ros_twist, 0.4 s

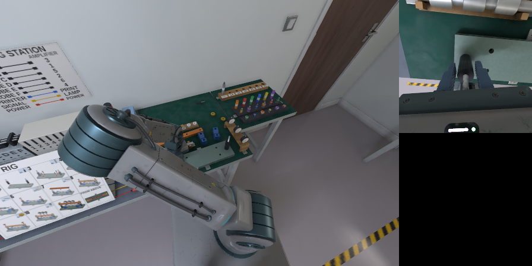R 392 190 67, 0 0 -100, 40 -92 0, 34. Base. Head -9 52. Camera -2 139 770, 61 -9 -78, -15 -99 0

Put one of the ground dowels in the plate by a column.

twist: {linear: {x: 0.002, y: -0.004, z: 0.074}, angular: {x: 0.00, y: 0.00, z: 0.00}}
gripper: {position: 0.034}
cmd_vel: {linear: {x: 0.000, y: 0.000}, angular: {z: 0.000}}
head: {pan: 0.00, tilt: 0.00}
